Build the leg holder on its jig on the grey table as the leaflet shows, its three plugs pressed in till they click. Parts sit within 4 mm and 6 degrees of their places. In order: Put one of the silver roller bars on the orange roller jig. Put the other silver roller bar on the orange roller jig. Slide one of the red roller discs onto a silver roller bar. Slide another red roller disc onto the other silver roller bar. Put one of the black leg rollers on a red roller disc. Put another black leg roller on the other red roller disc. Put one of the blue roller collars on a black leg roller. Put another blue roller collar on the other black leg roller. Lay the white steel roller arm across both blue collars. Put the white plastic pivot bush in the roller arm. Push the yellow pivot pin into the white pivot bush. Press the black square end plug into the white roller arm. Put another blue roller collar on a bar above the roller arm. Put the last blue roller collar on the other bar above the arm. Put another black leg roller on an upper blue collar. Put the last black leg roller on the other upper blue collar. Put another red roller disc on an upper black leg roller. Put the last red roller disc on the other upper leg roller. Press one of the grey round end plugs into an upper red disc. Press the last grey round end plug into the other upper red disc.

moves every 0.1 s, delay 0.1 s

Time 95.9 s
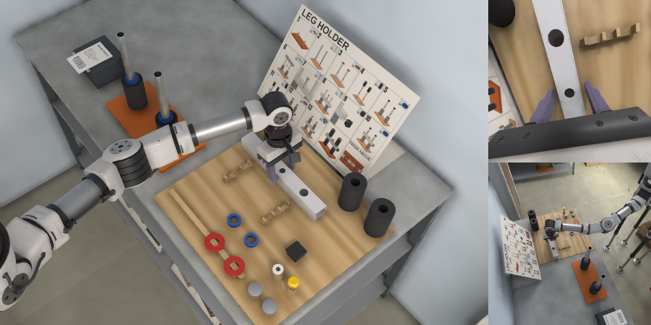C556 R522807447511599487421500438054e432753419

hold
hold
hold
hold
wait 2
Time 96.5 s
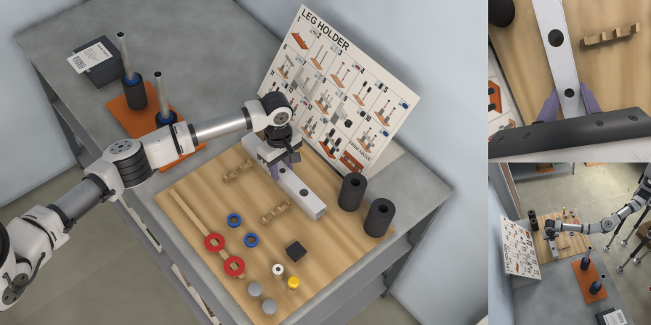C556 R522807447511599487421500438038e432753419

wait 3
R500488500
R498475501
R491462506
R482457511
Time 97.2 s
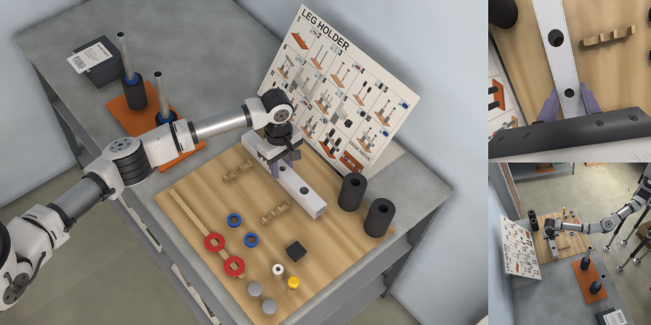C556 R521801447510599487421500438038e431750421

R472457518500500500500
R465460522
R461462525e471489515
R460463526e474490513
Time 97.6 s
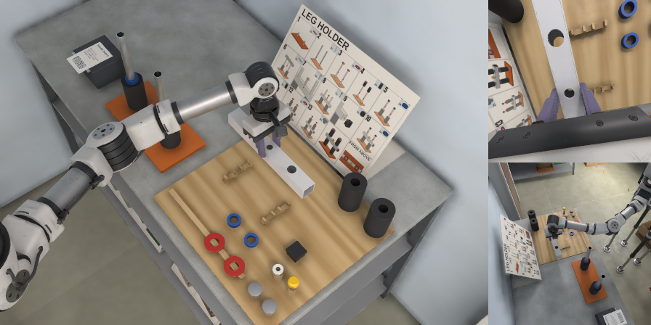C556 R509785455510599487421500438038e420744428

R461463527e473482512
R461463526e470469513
R460463526e469467511
R459464526
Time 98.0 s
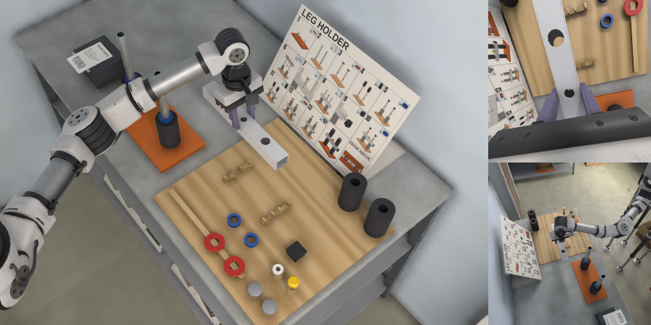C556 R492770466511599487421500439038e408734433

R460465525e472465505
R460465525e474464503
R458463526e476465500
R458465524e480470499
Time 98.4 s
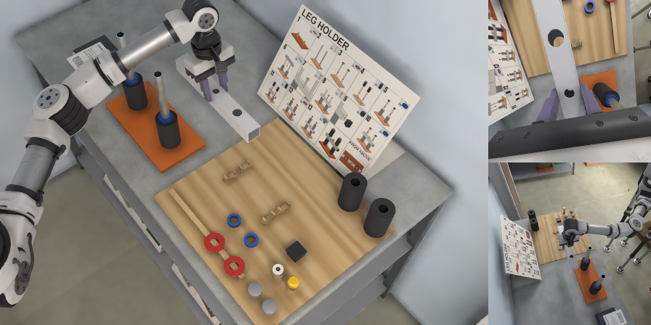C556 R475756477511598486421500439038e397721434

R458466524e481470497
R458466523e484471495
R456467522
R457470521
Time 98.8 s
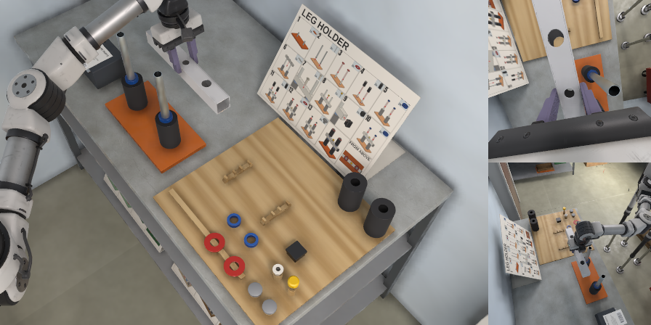C556 R457742487511598486421500439038e389710433

R465475517
R475481512
R487489505
hold
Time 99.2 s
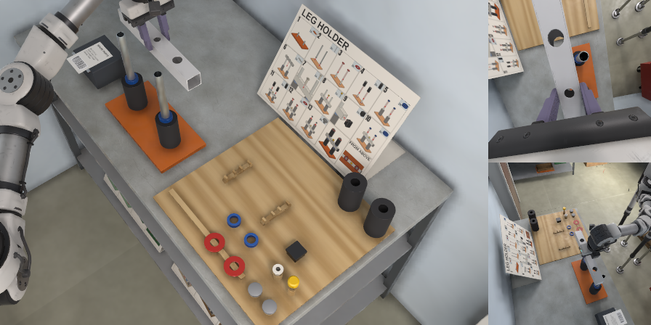C556 R443733493511598487421500438038e388705432

R500498500
R500498500
R498498499
R491498499
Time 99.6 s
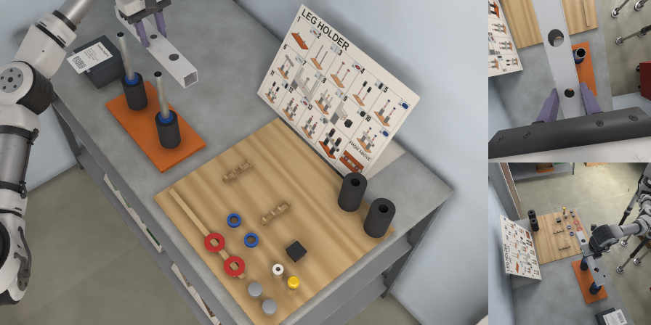C556 R443733494511599487421500438038e388706432

R483498499
R478498499
R478499498500499500500
R483502499
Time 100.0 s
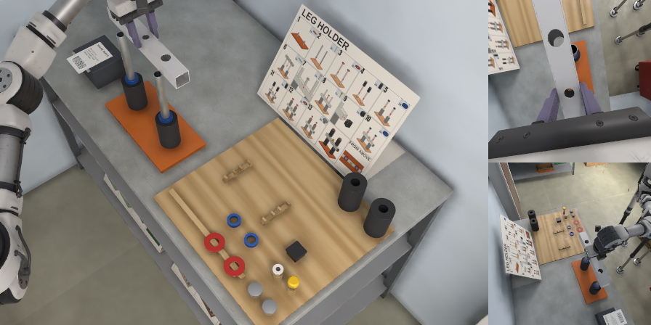C556 R436733493511599487421500438038e379706432

R489505499
R495503499
hold
hold
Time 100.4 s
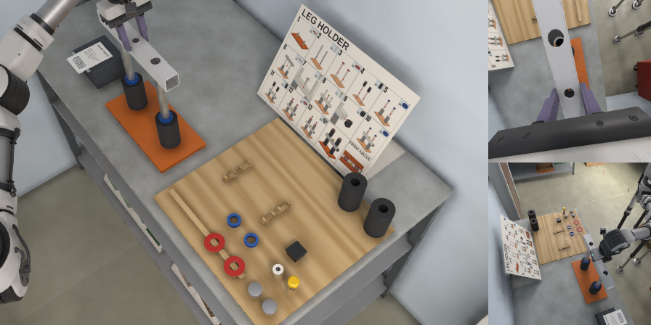C556 R432736493511599487422500438038e375707432

hold
R499498500
R499499500
R500501500
R500502500e499497499
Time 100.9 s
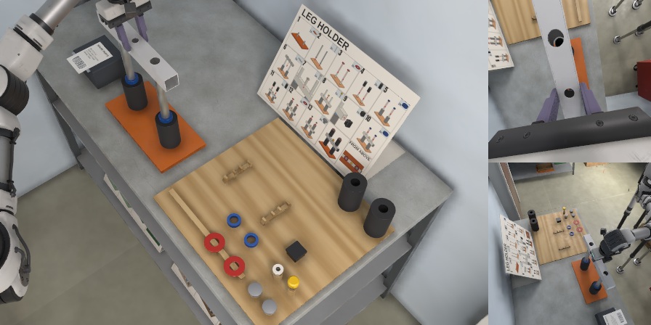C556 R432736493511599487422500438038e375708432

R500503500e498495498
R499502499e497496498
R500503499e497499499
R500503500
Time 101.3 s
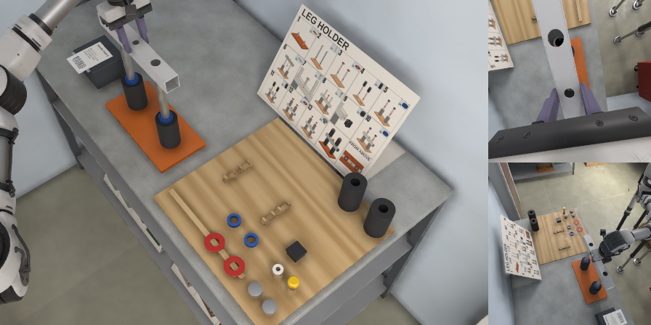C556 R432737493511598486422500438038e374707432

hold
hold
hold
hold
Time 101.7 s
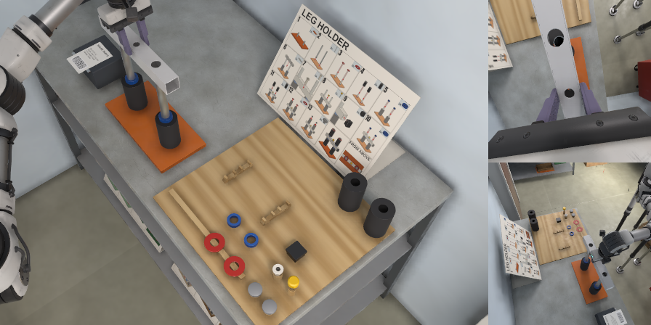C556 R432739493511599487422500438038e374707432

hold
R499497499
hold
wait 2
R500505500
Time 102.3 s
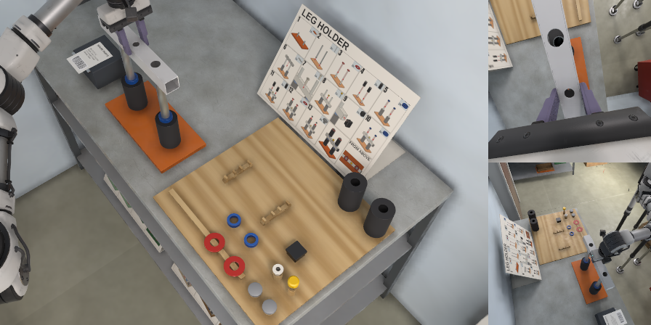C556 R432738493511599487422500438038e373707432

R500512500
R500516500499499500500
R500516500
R500518499
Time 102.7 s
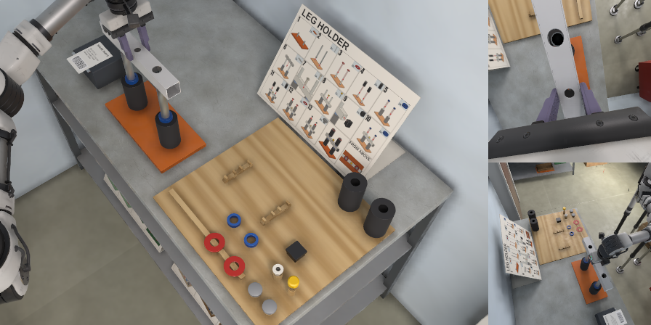C556 R432745493511598486422500437038e372710432

R500521499
R499525500
R499529500
R500530500
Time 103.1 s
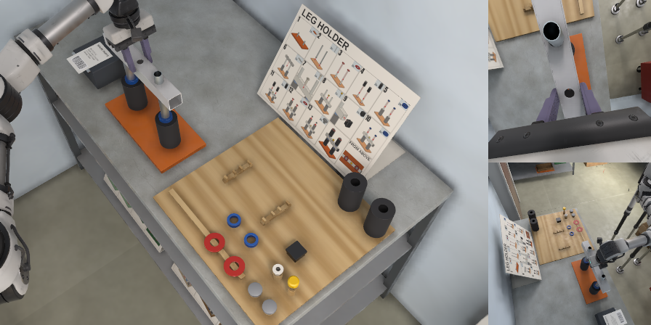C556 R432757493511598486422500437038e368716433

R500531500
R499530500
R499528500
R499522499
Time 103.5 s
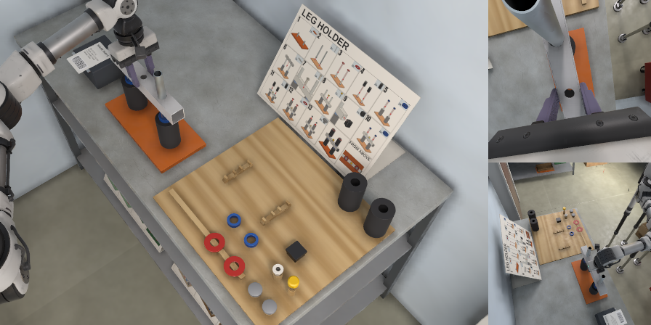C556 R432771493511598486422500437038e366723434

R500514499
R500506500
hold
hold
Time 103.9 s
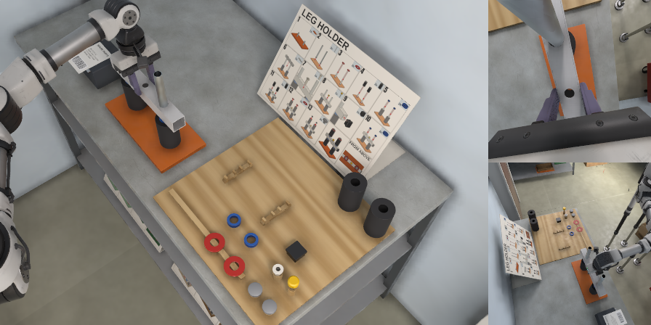C556 R432775493511598486422500437038e366725434

hold
R500499499500500500512
hold
hold
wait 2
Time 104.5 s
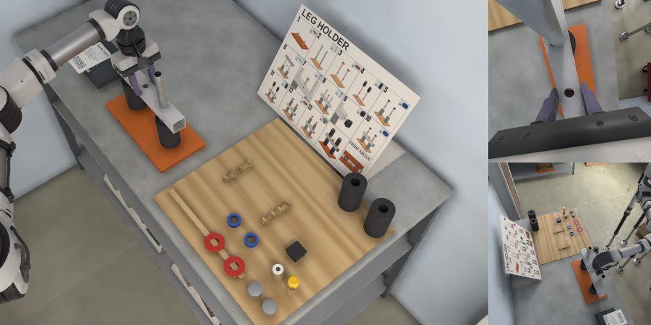C556 R432775493511599487422500437050e365725434

hold
hold
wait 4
R500501501
hold
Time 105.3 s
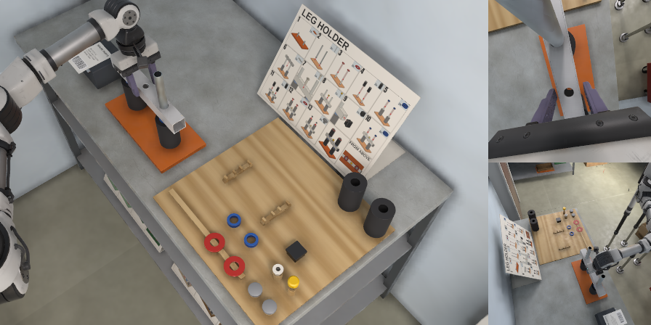C556 R432775493511598486422500437050e366725434

hold
hold
R500487500
R500476499
R498472493499499498500
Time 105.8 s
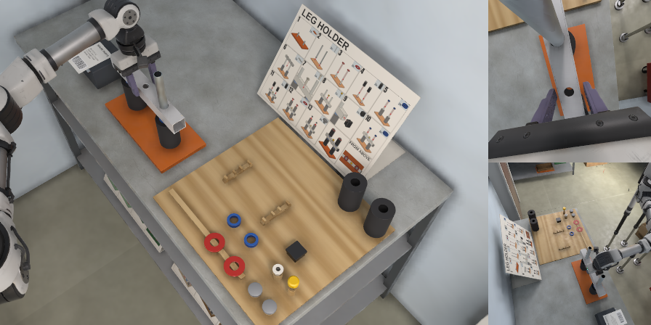C556 R432772493511598486422500437050e366723434

R495477485498497497500
R493482472497495495500
R495487459495494494500
R500492450494494493500
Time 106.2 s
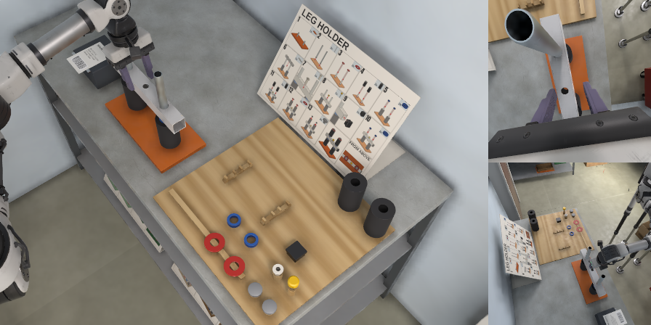C556 R430763484517597484426502433050e355721430

R506496445494494493490
R512499444495494493500
R517501446495494493500
R522502447494494493500
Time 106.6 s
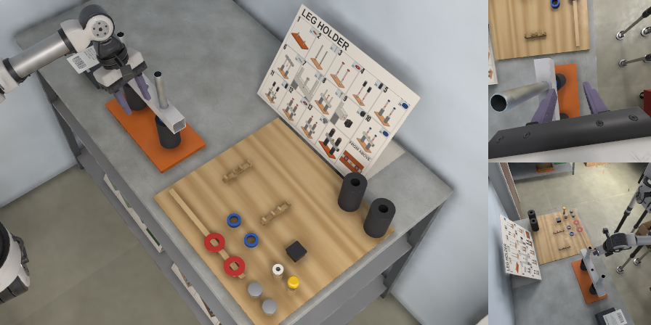C556 R434761461528594480432505427050e342725425

R525503449494494493500e489510495
R529504451495494493500e494508497
R531505452495494493500
R534506453495494493500
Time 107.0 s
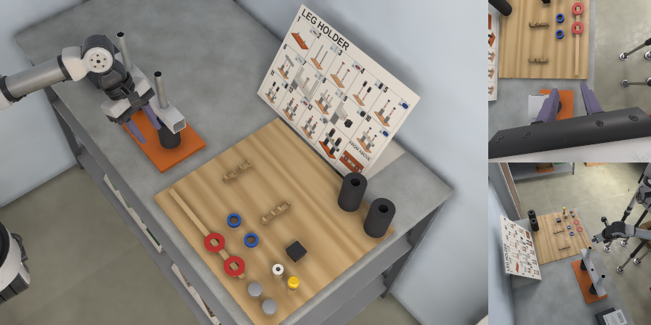C556 R445762440539589477440506421040e339729424

R536505455495494493500
R537507456495494493500
R537508458495494493500
R539509460495495494500
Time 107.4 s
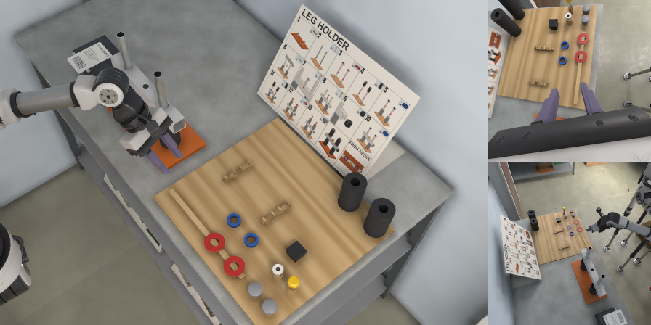C556 R460765422550583475448506415040e343732427

R540510461496495494500
R541511462496495494500
R542512463496495493500
R542513465496495494500
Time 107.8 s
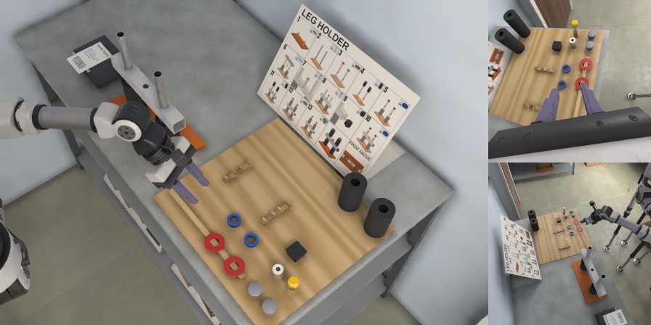C556 R477769405558577474454504411040e355734431

R542515466496495494500
R543516467497495494500e541512509
R544518469497495494500
R543521471496495494500
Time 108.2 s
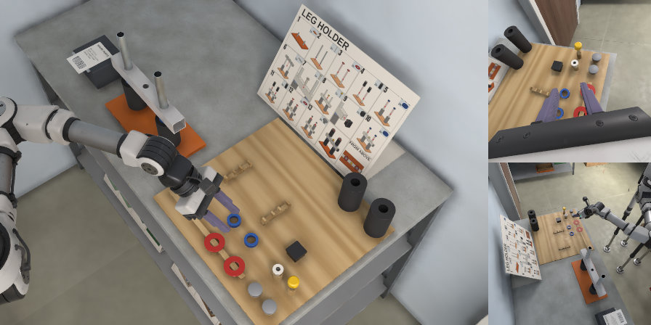C556 R495775391566571475461503408040e373738435

R542524472496495495500
R540528475497495495500
R536531479498495495500
R526530486498496496500
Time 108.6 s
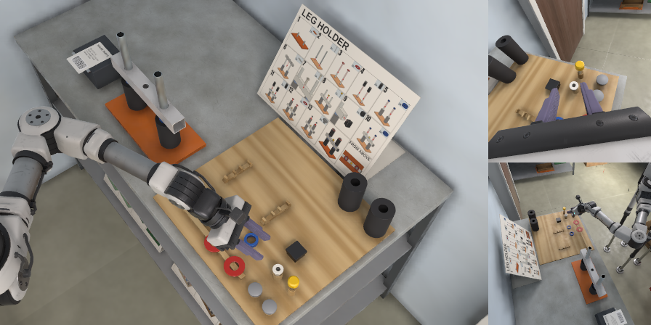C556 R512786380572565476468501405040e390751434

R514525493499498497500
R506515498
hold
hold
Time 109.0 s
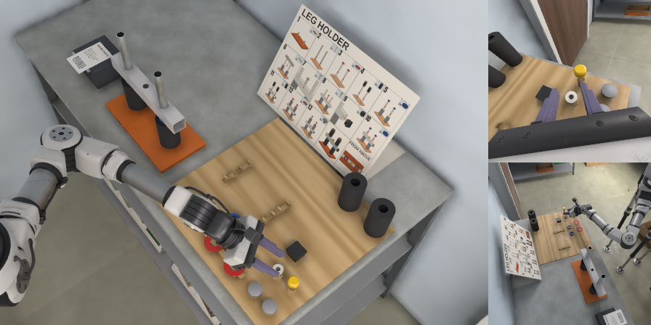C556 R517794377575562477470500405040e393758432

hold
R501507501499499500500
R503514502
R503517502
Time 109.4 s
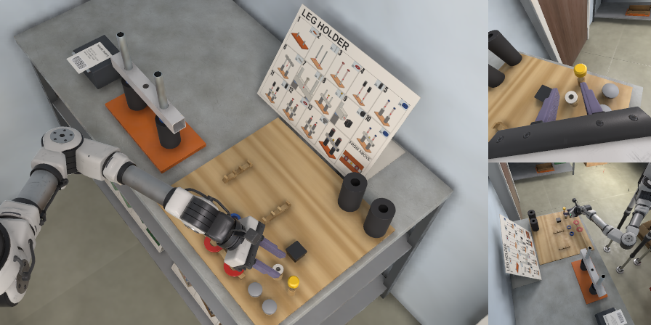C556 R518797377575562477471500404040e393760432

R501515501
R500510500
hold
hold
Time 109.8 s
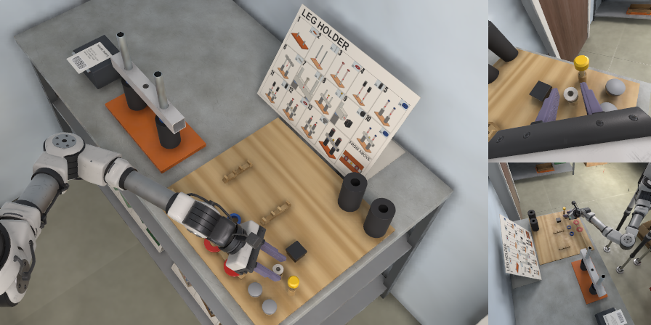C556 R518802377575561477471500404040e393763431

R500500500500500500475
hold
hold
hold
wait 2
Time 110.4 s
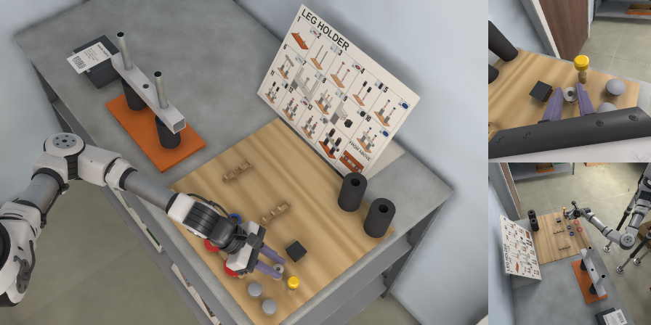C556 R518802377575561477471500404025e393763431

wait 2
R500489500
R500478500
R499473500
R499471501
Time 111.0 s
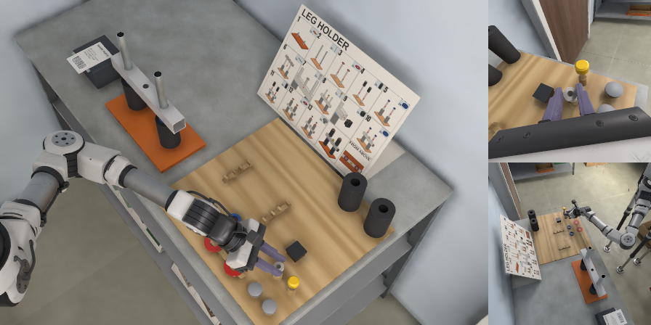C556 R518796377575561477471500404025e394759432

R494467508500499500500
R488463516500498500500e485472507
R481463524500498500500
R475464529500497500500
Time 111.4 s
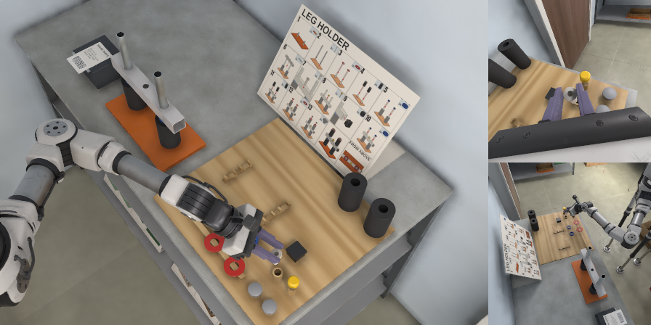C556 R515781382576561478473500404025e387748435

R471467533500496500500
R469469534500496500500
R468471534500496500500
R467473534500495500500
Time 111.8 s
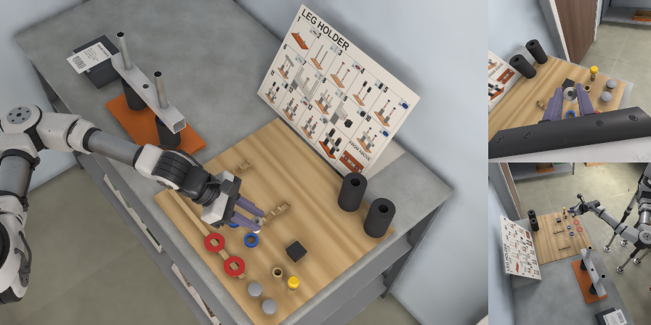C556 R502767396577561483478500402025e369740435

R466474535500494501500
R466475536500494501500
R465476536500494500500
R465477536500493500500
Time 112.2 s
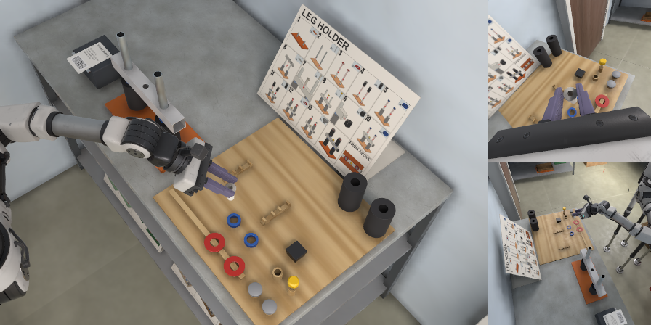C556 R487756411578562489487500401025e352736430

R465478536500492500500
R465479537500492500500
R464480539500491500500
R464481540500490500500
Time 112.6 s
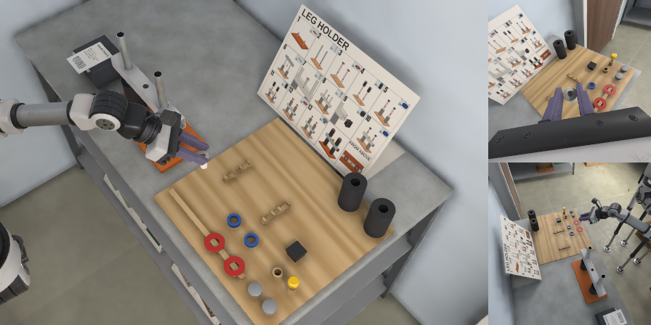C556 R472747426579561499498500400025e337734423

R464483540500490500500
R465485541500490500500
R466488543500489500500
R466490545500488500500
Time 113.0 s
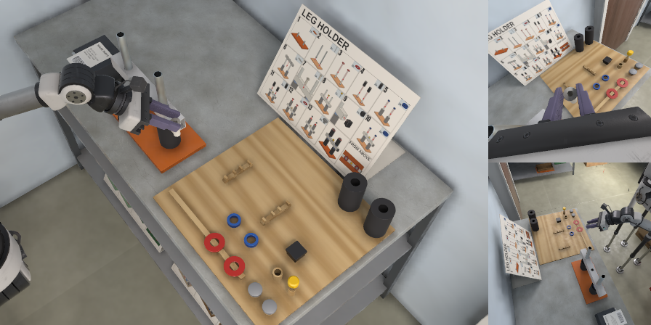C556 R456740444578561510513500401025e327734416

R467494547500488501500
R470498548500488500500
R473503550500487500500
R476508552500486500500
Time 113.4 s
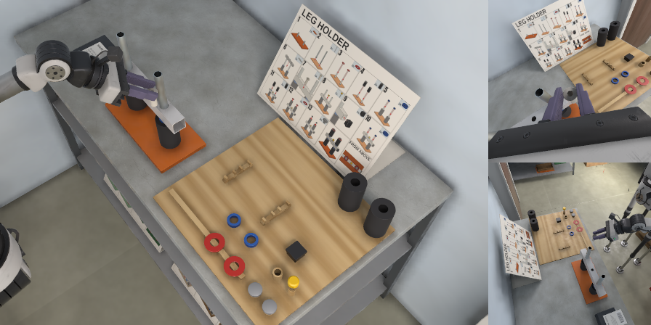C556 R443738464575561523530499405025e323734412

R481515552500485500500
R487522550501485500500
R493530545501485500500
R497534538500486500500
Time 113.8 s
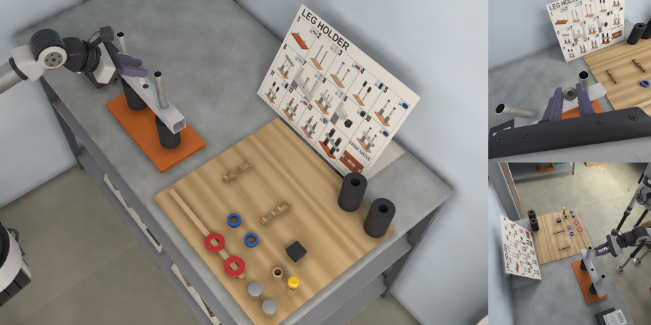C556 R435745485569561539550499413025e324735414

R500533524500489500500
R501527511501493500500
R501515503
R501505500500499500500
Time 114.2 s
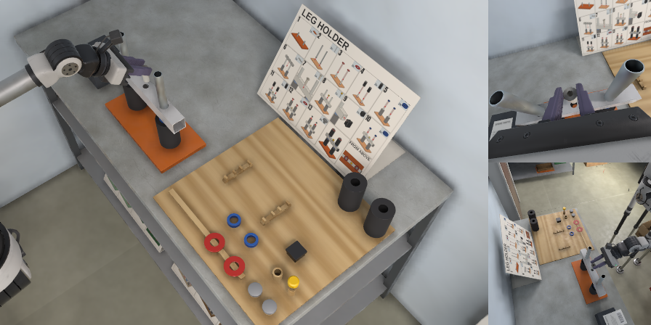C556 R435758494563561548561500421025e326739415

hold
hold
hold
hold
hold
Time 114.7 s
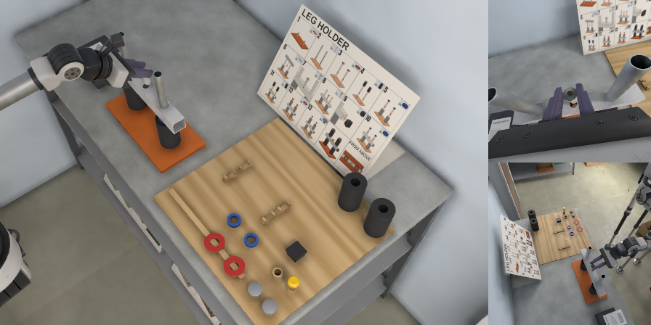C556 R435758494563561548561500421025e326739415

R499500500
R497500500501500500500
R496500499
R496500499501500499500
R497501499
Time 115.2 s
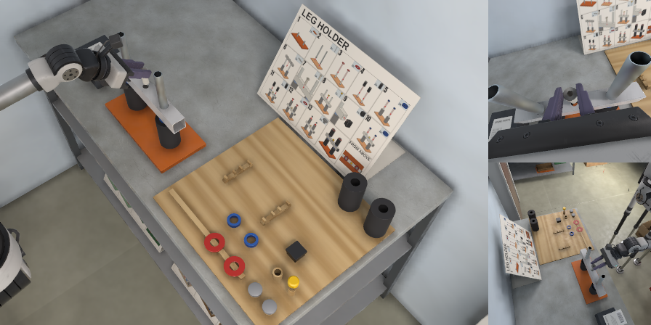C556 R434758494563560549561500421025e325739414

R498503500
R499505500
R500505500
R500505500
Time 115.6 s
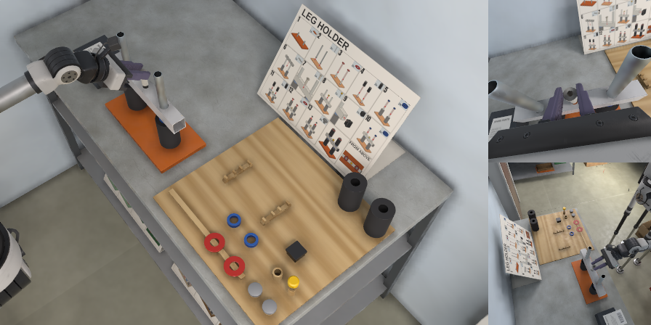C556 R433760494563560549561500421025e324740413

R500505500
R500505500
R500505500
R500504500
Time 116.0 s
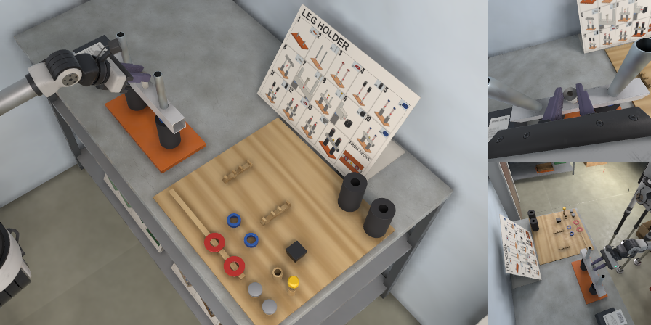C556 R433762494563560549561500421025e324742413

hold
hold
hold
R500509500
R500516500
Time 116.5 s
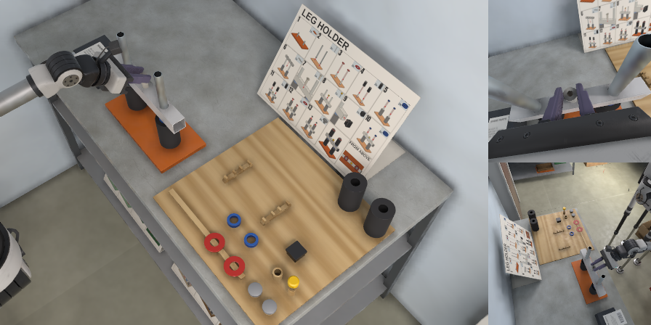C556 R433762494563560549561500421025e324742413

R500518500501500500500
R500514500
R500508500
hold
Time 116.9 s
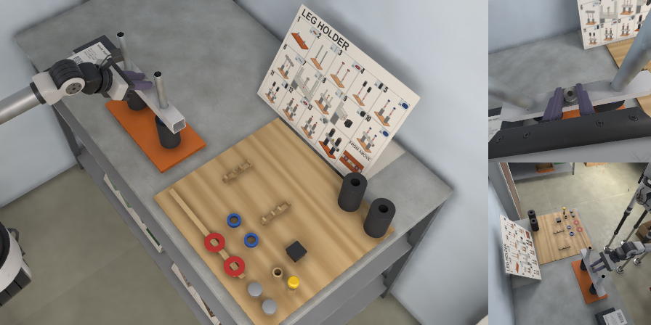C556 R433769494563560550561501421025e324746412

hold
R500500500500500500513
hold
hold
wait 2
